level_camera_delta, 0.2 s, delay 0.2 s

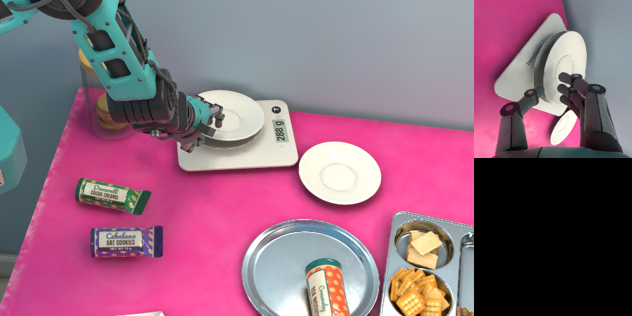R -9 1018 981, 33 76 55, 41 -65 65, 18, tips 0 -20 122, 19 15 122, 0 13 123, -19 16 122. Camera 1090, 4 74 67, 100 -5 0

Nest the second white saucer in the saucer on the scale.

R492489486497500502539t500482499i500523501m500523500r500523501
